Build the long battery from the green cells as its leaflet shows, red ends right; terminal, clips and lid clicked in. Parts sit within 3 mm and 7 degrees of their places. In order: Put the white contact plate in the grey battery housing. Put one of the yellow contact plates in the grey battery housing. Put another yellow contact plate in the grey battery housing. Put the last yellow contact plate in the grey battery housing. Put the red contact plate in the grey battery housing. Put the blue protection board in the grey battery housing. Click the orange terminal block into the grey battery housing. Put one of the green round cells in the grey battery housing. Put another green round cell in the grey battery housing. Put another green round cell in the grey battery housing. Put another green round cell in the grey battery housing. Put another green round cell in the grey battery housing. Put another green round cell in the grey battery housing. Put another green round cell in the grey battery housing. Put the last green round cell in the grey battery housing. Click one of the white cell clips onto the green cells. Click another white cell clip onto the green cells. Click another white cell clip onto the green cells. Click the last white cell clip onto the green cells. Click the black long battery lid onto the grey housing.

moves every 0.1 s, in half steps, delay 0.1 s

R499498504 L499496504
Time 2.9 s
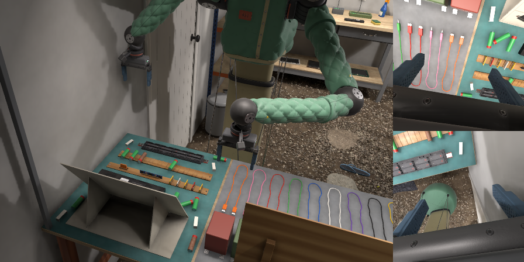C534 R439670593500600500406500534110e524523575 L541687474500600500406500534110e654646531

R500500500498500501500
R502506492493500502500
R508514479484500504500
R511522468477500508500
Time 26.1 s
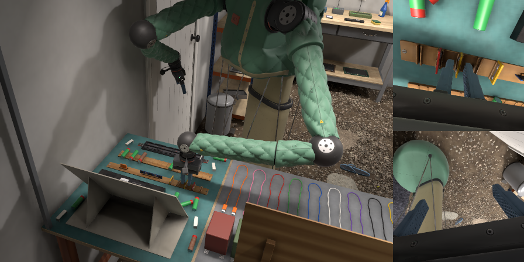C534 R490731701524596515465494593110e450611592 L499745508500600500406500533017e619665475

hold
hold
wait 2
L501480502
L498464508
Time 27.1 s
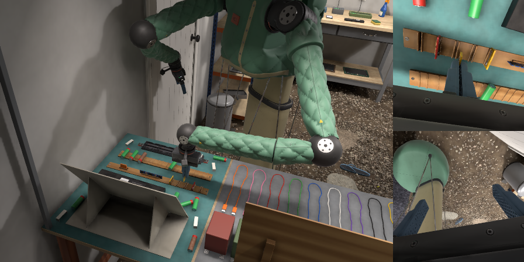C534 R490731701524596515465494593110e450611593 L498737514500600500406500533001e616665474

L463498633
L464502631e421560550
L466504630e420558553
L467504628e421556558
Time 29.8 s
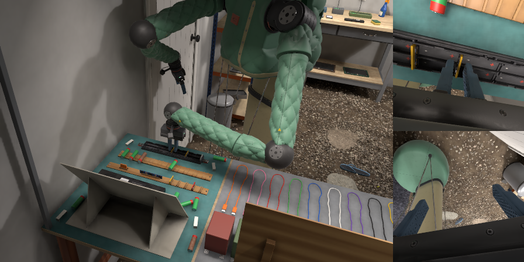C534 R490731701524596515465494593110e450611592 L483746566500600500406500533017e588690498

L499480502
L499464496
L499454465
L502458428e514460456
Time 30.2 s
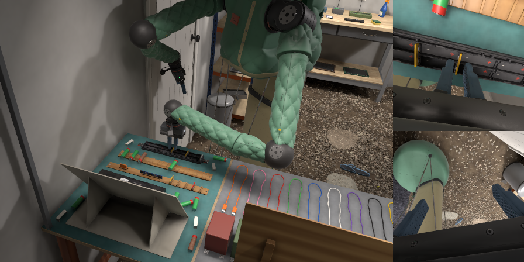C534 R490731701524596515465494593110e450611592 L483741565500600500406500533017e588689497

L503472393e527450443
L503486371e538446442
L503496362e540450449
L503496364e536452456
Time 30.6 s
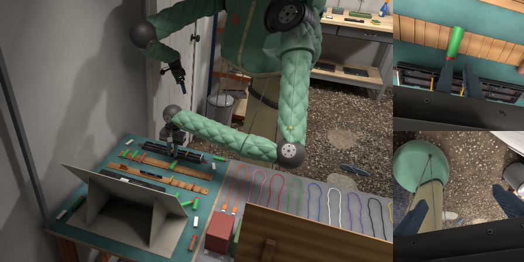C534 R490731701524596515465494593110e450611592 L483737542500600500406500533017e594680487

L501496378500500500500e529458462
L502498399
L500498430
L501496457
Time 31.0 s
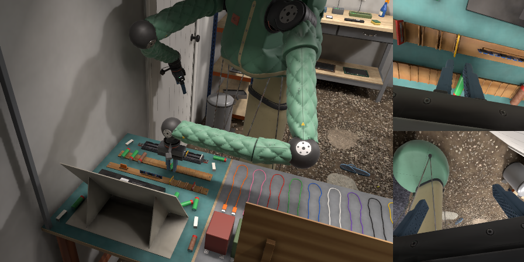C534 R490731701524596515465494593110e450611592 L483737518500600500406500533017e602671478

L503496482
hold
L501498502
hold
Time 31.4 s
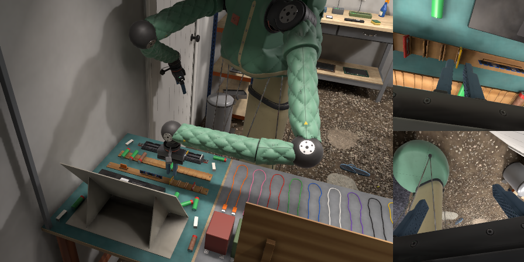C534 R490731701524596515465494593110e450611592 L483737514500600500406500533017e603669477

L501500502
L501516502
L501532504
L501538504
L499532502
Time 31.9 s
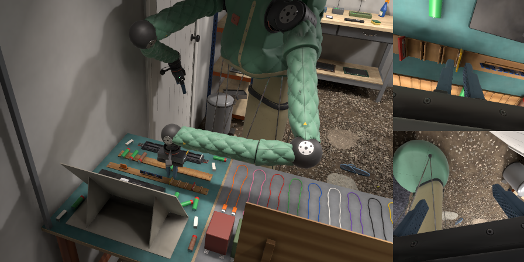C534 R490731701524596515465494593110e450611592 L484743514500600500406500533017e603671478

L499518502
hold
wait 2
L501496502500500500482
hold
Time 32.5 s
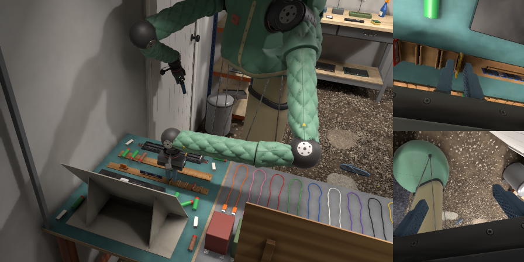C534 R490731701524596515465494593110e450611592 L483745514500600500406500533017e603672479

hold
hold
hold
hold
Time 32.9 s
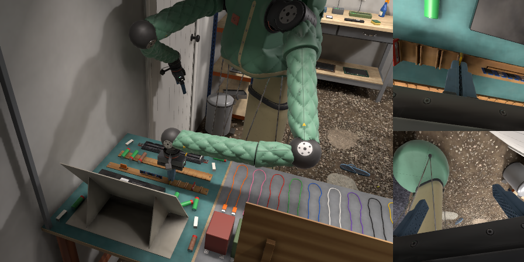C534 R490731701524596515465494593110e450611592 L483745514500600500406500533001e603672479

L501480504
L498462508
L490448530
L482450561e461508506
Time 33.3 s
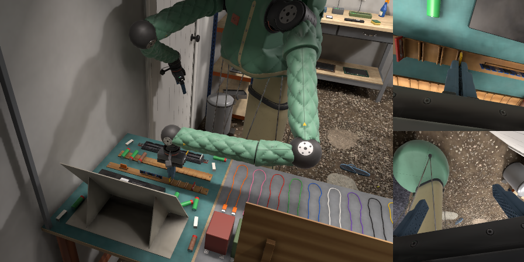C534 R490731701524596515465494593110e450611592 L483741515500600500406500533002e603671479

L472464598500500500500e442524524
L465484619e430540539
L461498632e422550554
L462502631e423550558
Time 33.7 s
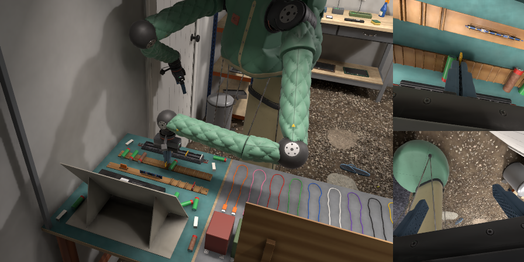C534 R490731702524596515465494593110e450611592 L477735535500600500406500533001e594676483

L461502632e421548564
L463504627e423542565
L468506616e430538562
L473510594501500502500e443530553
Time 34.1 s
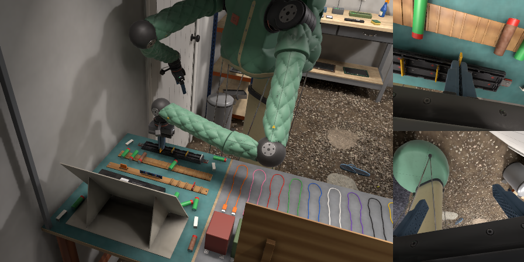C534 R490731701524596515465494593110e450611592 L469736561500600500406500533001e579685495

L481514563
L491514535
L498508516
hold
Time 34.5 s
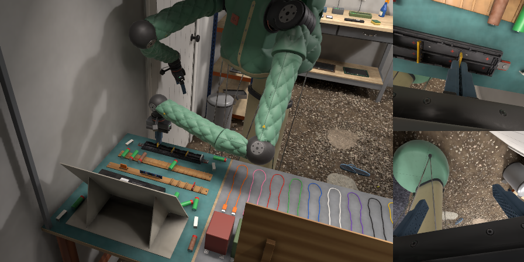C534 R490731702524596515465495593110e451611592 L465740572499600501406499533001e571690503

hold
hold
hold
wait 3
L502512501498500499500
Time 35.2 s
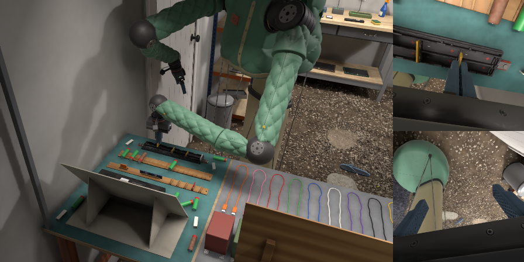C534 R490731702524596515465495593110e450611592 L465740572499600501406499533001e571691503

L502524501
L504528501499500498500
L501522502
L501512502
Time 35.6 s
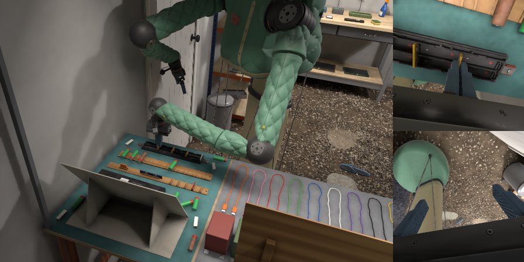C534 R490731702524596515465495593110e450611592 L465744572500600500406500533001e571691504

hold
L502500501
hold
L502500501500500500516
hold
